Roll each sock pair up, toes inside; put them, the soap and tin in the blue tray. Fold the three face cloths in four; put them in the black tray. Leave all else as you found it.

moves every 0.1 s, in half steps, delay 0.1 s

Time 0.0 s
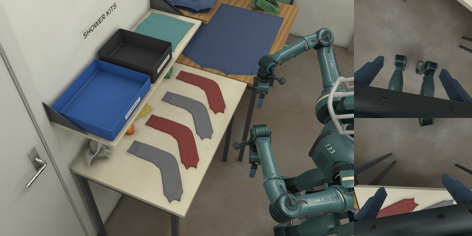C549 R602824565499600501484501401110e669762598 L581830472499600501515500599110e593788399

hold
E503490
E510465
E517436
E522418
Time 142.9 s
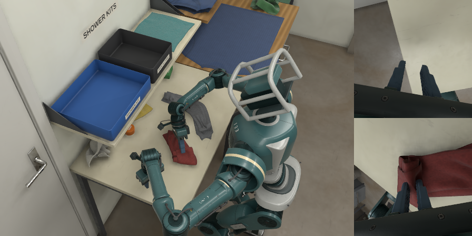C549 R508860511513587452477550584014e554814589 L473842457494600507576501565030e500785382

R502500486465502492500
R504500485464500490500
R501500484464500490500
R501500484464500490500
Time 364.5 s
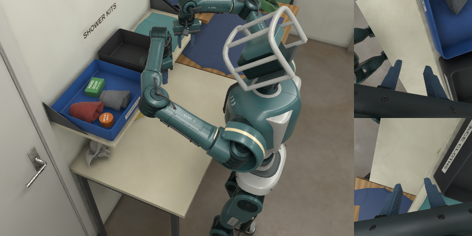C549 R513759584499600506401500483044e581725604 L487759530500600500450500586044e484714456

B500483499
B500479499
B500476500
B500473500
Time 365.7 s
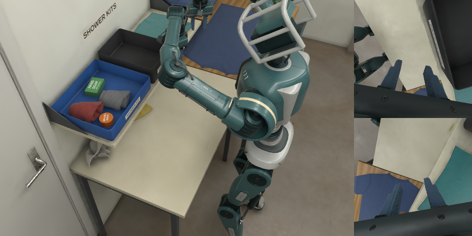C549 R528759617499600506401500483044e597725637 L502759563500600500450500587044e499714489

B500462499
B500463499
B500466499
B500468499
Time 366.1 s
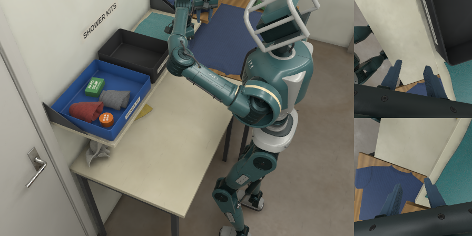C549 R536759633499600505401500484044e604725651 L510759580500600500450500587044e506714504

B500471500
B500473500
B500477499
B500481499
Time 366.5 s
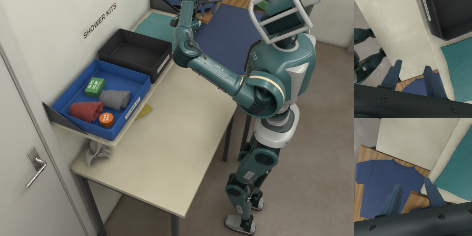C549 R541759645499600505401500484044e610725663 L515759591500600500450500587044e511714515

B500485500
B500489500
B500493500
hold
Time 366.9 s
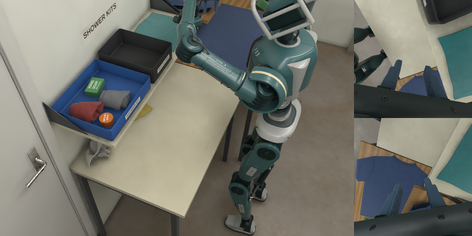C549 R544759650499600505401500484044e613725669 L518759596500600500451500587044e514714522

hold
hold
hold
hold
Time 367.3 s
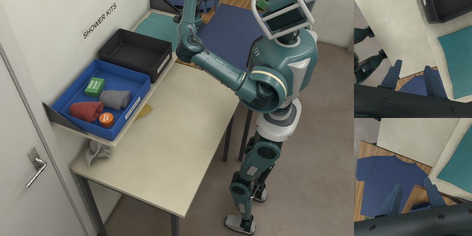C549 R544759650499600506401500484044e613725669 L518759596500600500451500587044e514714522

R491506504498498501496 L493506508501494502496
R478512506496496502500 L480512514500486504500
R465520510495492504500 L469520524499476507500
R456526514495490504500 L462526532500470509500
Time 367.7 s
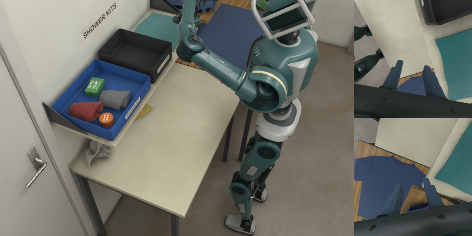C549 R541761651498600504402499482040e612726669 L515761598498600500445499583040e515714523

R454528515494488505500 L458528533502468508500
R454528515494490505500 L457528531502468508500
R456532514496490506500 L460534528500472509500
R460540513496492506500 L464540522500474509500
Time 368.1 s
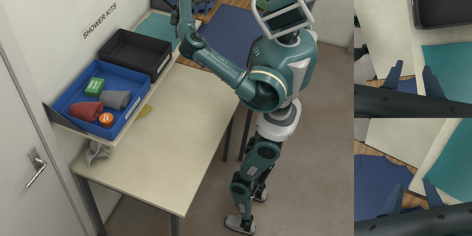C549 R532767654495600499403495475040e607728669 L507767605492600499427495568040e517717530

R466546512497494504500 L468544516499478507500
R471546509499496503500 L469546510499482507500
R478540506499496503500 L477540507500488504500
R485528505 L484530503499492503500
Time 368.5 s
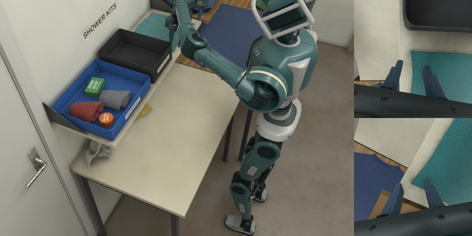C549 R525776657492600497405492470040e603732668 L500776608488599496418492556040e519722536

R493514503 L492514502
hold
hold
R500500500
L500500500
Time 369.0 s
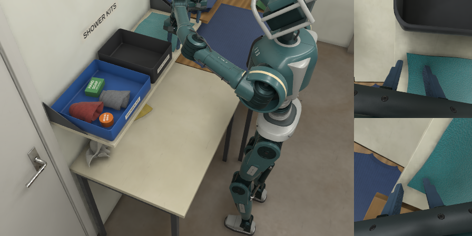C549 R523779657492600497405491470040e602734668 L498779609487599496417492554040e519725537

R500502500 L500502500
R500506500 L500506500
R500506500 L499506498
R500506500 L499506498
R500506500 L500506500
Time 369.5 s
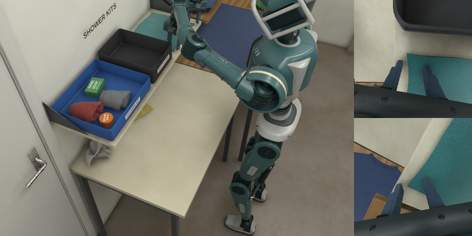C549 R523780657492600497405491470040e602734668 L498780608487599496417492554040e519725537

R500506500 L500506500
R500504500 L498504501
R500504500 L498504501
L500504500
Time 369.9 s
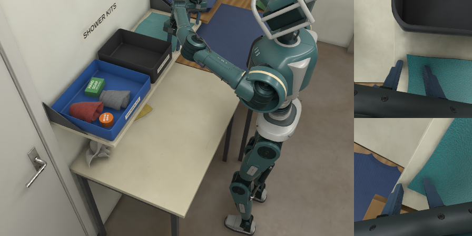C549 R523781657492600497405491470040e602735668 L498781608487599496417492554040e519726537

hold
hold
R498500501500498500496 L500502500500500500496
R497500499 L498502501
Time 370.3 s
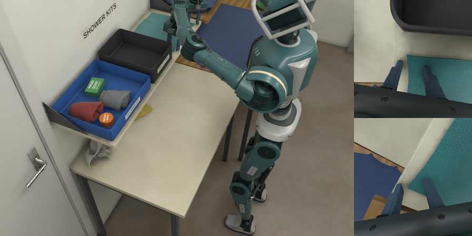C549 R523781657492600497405491469040e602735668 L498781608487599496417492554039e519726537

R497500499500500500496 L496502502500500500496
R497500499500502500496 L496502502
R496500500500500500496 L496502502500500500496
R496500500500500500496 L496504502
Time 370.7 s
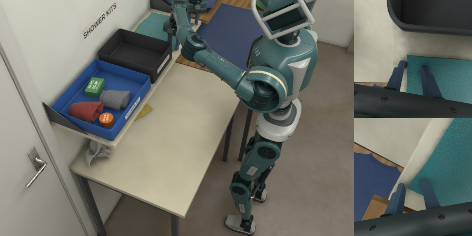C549 R523781657492600497405491469030e601735668 L497781609487599496417491554028e519726537

R497500499500500500496 L496504502500500500496
R496500497500500500496 L496504502
R495500498500500500496 L496504502500500500496
R496500500500500500496 L496506502
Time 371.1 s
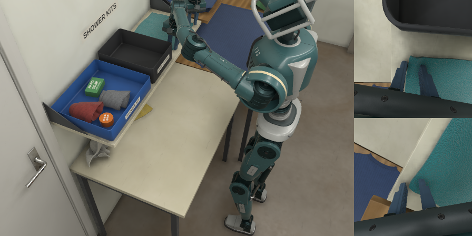C549 R522781657492600497405491469022e601735667 L497781609487599496416491554021e519726538

R497500499500500500496 L496506502500500500496
R497502499500500500496
R496504500500500500496 L498504501497500499496
R496504500500500500496 L496504502
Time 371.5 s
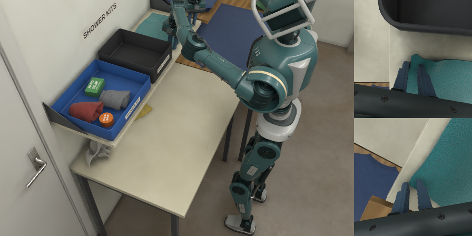C549 R521781656492600497405491469014e600735667 L496781609487599497416491554014e519726538

R496504500500500500496 L496506502500500500496
R497506499500500500497
R497508499500500500497 L498504501499500498497
R496506500 L496506502
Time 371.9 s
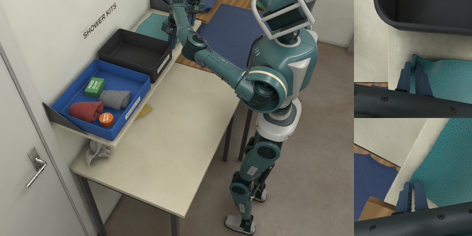C549 R521782656492600497405491469007e599735667 L496781610486599497416490554010e520726539

R496506500500500500497 L497506504500500500497
hold
R498506501 L498506501
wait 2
R498508501499500498505 L498506501497500499505
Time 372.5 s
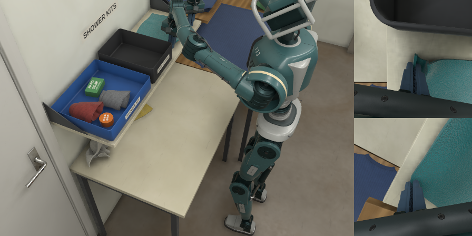C549 R520782656491600497405491469003e599735667 L495781610487599497416491554003e520727539

hold
hold
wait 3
R501498502 L500498500
R504490500 L504490498
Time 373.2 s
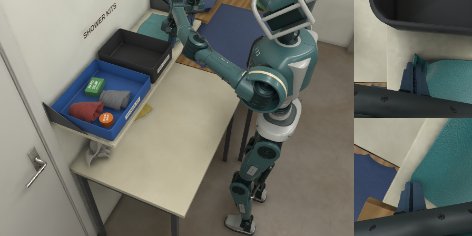C549 R520782656491600497405491469003e599735667 L495781610487599496416491554003e520727540

R510480497 L512482492
R520472495 L520474486502502499500
R526474490502498499500 L527476483
R532482487 L532484483501502497500
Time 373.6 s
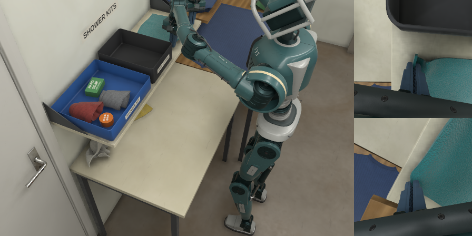C549 R522778656492600497405491469003e600734667 L497777609487599496417491554003e519724537

R533488486 L533488482500502496500
R534490488 L535488481500502496500
R533490486 L534488479501502497500
R533490486 L533488480501502497500
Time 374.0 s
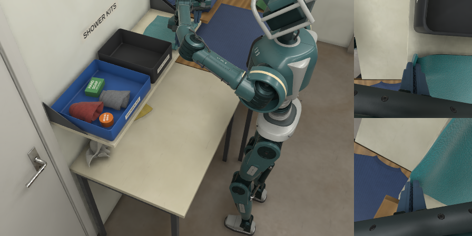C549 R529775652492600497406491468003e606733669 L505774605489599498417492556003e517721532

R528492489 L525490483499502498500
R520494495 L518494487499502498500
R511496499
L501500497
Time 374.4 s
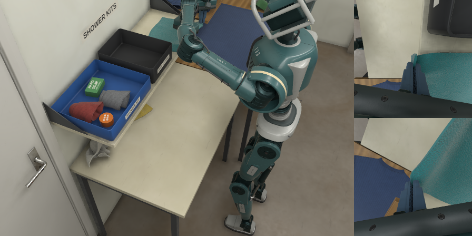C549 R534773650492600497406491468003e610733670 L510772602490599499418493557003e515718528

hold
hold
R511502495502502499500 L509500491497502499500
R521502488501504497500 L522502485499504498500
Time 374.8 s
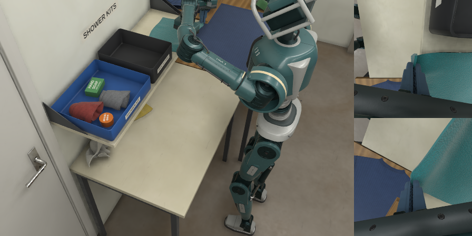C549 R535773649492600497405491468003e610733670 L511772602491600499418493557003e515718527

R534500479501506497500 L536502478499506498500
R543498473501506497500 L546502471498506496500
R547500469503506496500 L552502469499506494500
R545502465502506495500 L551502467499506494500
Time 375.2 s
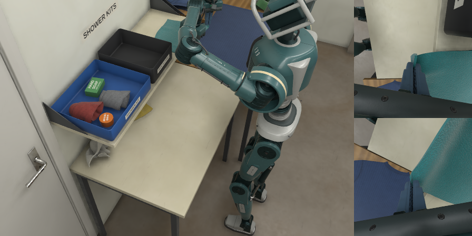C549 R542773644493600498404493472003e614733671 L520773597493600499421495561003e514717524

R544506461 L546506462
R543510460e519498502 L543510460499502498500
R541514456e516498501 L541514456
R538514455e511496499 L538516455
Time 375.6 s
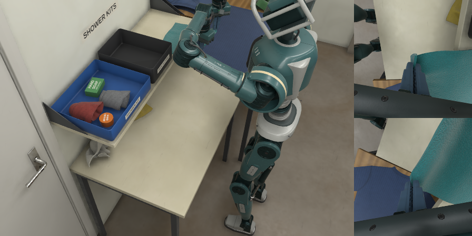C549 R551774636495600499404495474003e618733672 L529774589495600499422496562003e511717518

R536518454499502498500 L534516455
R532518456 L531516454
R525524455 L526522452e492496470
R517528452 L519528451
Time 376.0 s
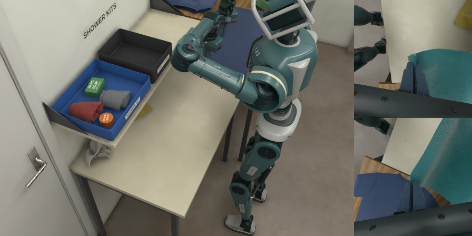C549 R558778626495600499403495475003e620733672 L537778579495600499422496562003e509716512

R512532450 L510532451
R506534453 L505534451
R504534454 L503534450
R504534454 L504534452
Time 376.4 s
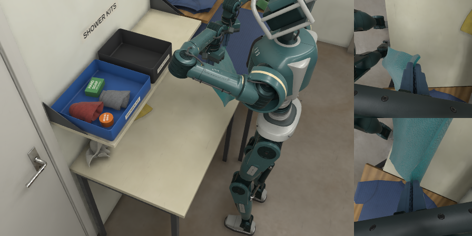C549 R560785616495600499403495475003e615734671 L539785569495600499422496562003e507718505

R503536454 L502536453
R499540456 L498538454
R494542459 L493540457
R489542463 L490540460
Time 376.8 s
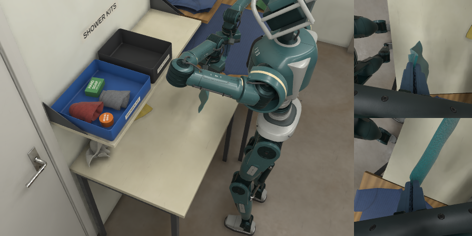C549 R561792607495600499403495475003e606737670 L539792560495600499422496562003e505721497

R491534471 L491534467
R492524479 L493526477
R496512491 L497512488
R499504498 L498504496
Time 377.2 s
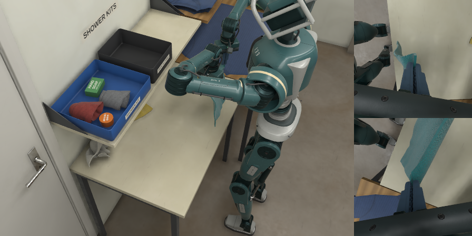C549 R559800600495600499403495475003e598740667 L537799553495600499422497562003e504726491

hold
hold
hold
hold
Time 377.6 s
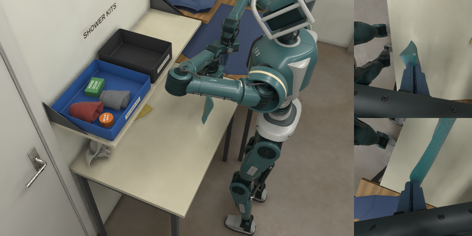C549 R559800600495600499403495475003e597740667 L537799553495600499422496562003e504726491

hold
hold
hold
hold
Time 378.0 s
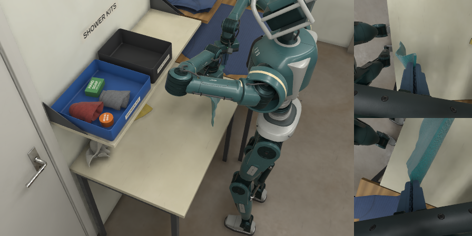C549 R559800600495600499403495475003e597740667 L537799553495600499422496562003e504726491

hold
hold
hold
hold
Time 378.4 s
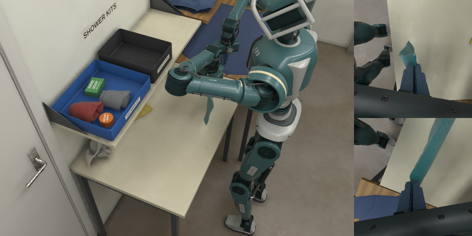C549 R559800600495600499403495475003e597740667 L537799553495600499422496562003e504726491

R495508503501500502500 L496508502501502502500
R487518506502500504500 L489520505502502504500
R480530509503498505500 L482530509503500505500
R475536512504498509500e494510496 L477536513503500507500
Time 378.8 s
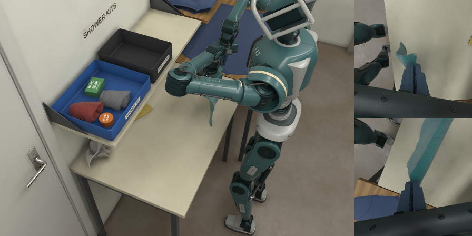C549 R557802601493600499404493474003e597741667 L535802554493600500422495563003e504727491

R469538515504500509500 L471540514504502509500
R468534516504500509500 L468538516504502509500
R467534514504500509500 L466536516504500509500e498512510
R465534515504500509500 L466534516504500509500
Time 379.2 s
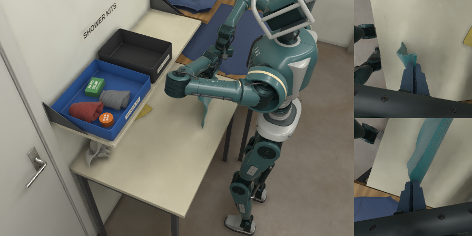C549 R550810604487599503404488473003e596744666 L529810557487599503423488563003e503731493

R466534516503500507500 L466534516504500509500
R468536516503500507500 L468534516505500506500
R465534515503500510500 L468534516505500506500
R465534515504500509500 L466534516504500509500
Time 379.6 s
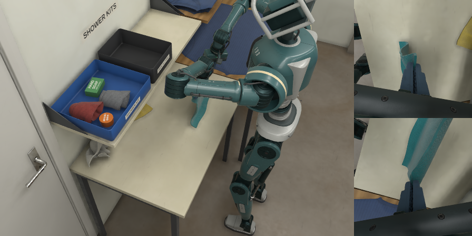C549 R543818607482598505405484473003e595748665 L522818561482598506424482562003e502735495

R466534516504500509500 L466536516504500509500
R468534516503500507500 L466536516504500509500
R468534516502500508500 L468536516503500507500
R468536516502502508500 L468534516503500507500
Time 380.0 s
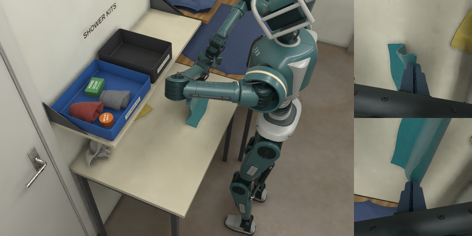C549 R536825611476597508406479472003e593752664 L515825564476597508425476562003e502739497

R466536516503502507500 L468534516503500507500
R465534515503500507500 L468534516503502507500
R465534515503500507500 L468534516503502507500
R469534515503500507500 L468534516503500507500
